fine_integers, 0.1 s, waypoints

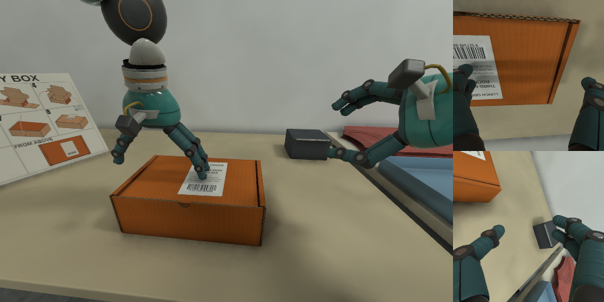R 501 -196 182, 81 38 -45, 57 -32 75, 69, tips 0 -44 146, 12 42 146, -12 43 146. L 509 126 106, 16 6 -99, 11 99 8, 126, tips 0 85 139, 12 -84 141, -12 -84 140. Base. Head 0 24. Camera 200 0 274, 91 0 -41, 0 -100 0
50130,-19640,18156,18381,16222,14509,6946,0,-4400,14551,1152,4234,14647,-1152,4279,14642,50883,12639,10645,1756,29826,1087,12610,0,8540,13915,1151,-8359,14073,-1152,-8435,13992,0,0,0,9,4181

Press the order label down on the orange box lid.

50137,-19603,18049,18396,16230,14499,7013,0,-4457,14541,1152,4270,14649,-1152,4328,14623,52723,12775,10382,1702,30292,1177,12610,0,8486,13983,1151,-8343,14072,-1151,-8335,14044,9,23,1,9,4342
